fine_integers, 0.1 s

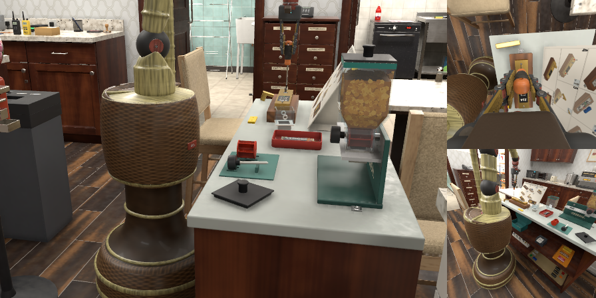R 418 433 1008, 0 0 -100, 96 28 0, 31. Base. Camera 1109 -1416 1241, -45 83 -33, 88 48 0
41822,43342,100787,-18785,-25148,-27,3073,0,0,0

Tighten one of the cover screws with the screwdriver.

41800,43373,100806,-12007,-29022,-63,0,3,0,1
